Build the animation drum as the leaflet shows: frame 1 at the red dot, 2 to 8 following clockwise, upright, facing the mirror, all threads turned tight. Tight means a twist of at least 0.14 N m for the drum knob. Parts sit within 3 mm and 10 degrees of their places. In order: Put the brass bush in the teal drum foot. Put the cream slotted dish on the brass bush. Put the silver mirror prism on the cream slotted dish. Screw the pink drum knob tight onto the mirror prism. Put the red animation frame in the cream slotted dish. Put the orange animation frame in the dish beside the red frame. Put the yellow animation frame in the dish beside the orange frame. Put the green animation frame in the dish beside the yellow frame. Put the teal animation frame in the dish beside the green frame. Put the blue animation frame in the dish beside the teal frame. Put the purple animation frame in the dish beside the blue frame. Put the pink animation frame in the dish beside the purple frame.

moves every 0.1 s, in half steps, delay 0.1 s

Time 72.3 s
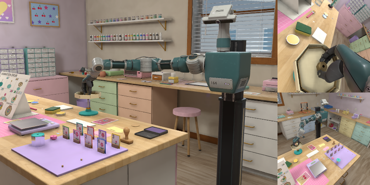C510 R416585718501600502431499572025t515526624i524564625m506567625r490543556l478541551e516538721

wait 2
R504500500
R504504500
R504506500
R504508500
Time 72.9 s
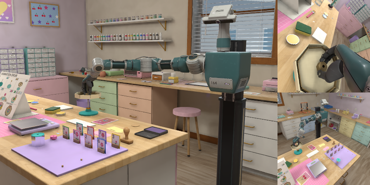C510 R417586718501600502431499572025t515526624i524564625m506567625r490543556l478541551e516538721

R504508500
R504508502
R503506499
R503506499
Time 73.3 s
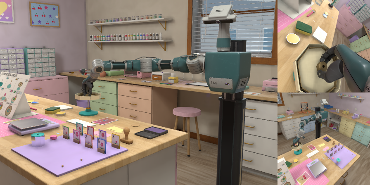C510 R417587719501600502431499572025t515526624i524564625m506567625r490543556l478541551e516538721

hold
hold
hold
hold
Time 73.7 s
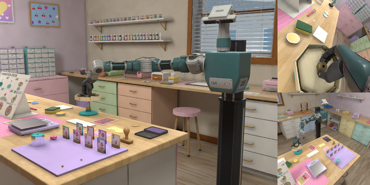C510 R416589719501600502431499572025t515526624i524564625m506567625r490543556l478541551e516539721

R505518498
R505542498
R504558500
R503558497
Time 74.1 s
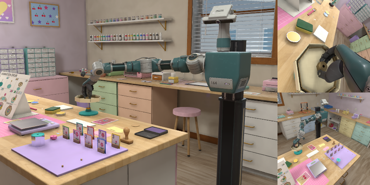C510 R417593719501600502431499572025t515526624i524564625m506567625r490543556l478541551e516539721

R503546497
R505528498
R504510500t502520494m500487494
hold
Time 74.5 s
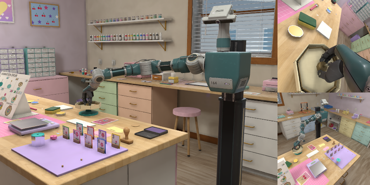C510 R417603719501600502431499572025t514526624i524564625m506568625r490543556l478541551e515542720

hold
Rt501515496i499493498m500490496
R503494497t500505499i499498499m500497499
Rt500499500i500501500m500501500
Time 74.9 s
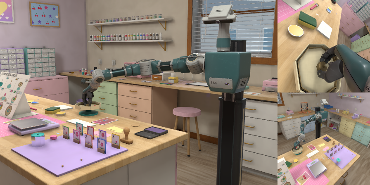C510 R417603719501600502431499572025t515526624i524564625m506567625r490543556l478541551e515542720

Rt500499500i500501500m500501500
Rt500498500i500501500m500501500
R504492500t500498500i500502500m500502500
R504478500t500495500i500507500m500505500r500499501l500499501
